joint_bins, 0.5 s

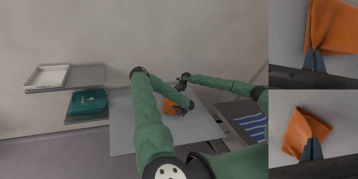R joints 73 39 -90 82 -90 72 20, 862 -194 102, -8 21 -97, 36 -91 -22, 3. L joints 89 3 -126 97 60 -63 -6, 690 -155 37, 36 6 -93, 85 -43 30, 5. Torso joints 831. Base. Camera 31 334 966, 73 -9 -67, -10 -99 2

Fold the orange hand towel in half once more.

119 128 133 113 140 123 102 13 128 128 128 128 128 128 128 0 128 128 128 128
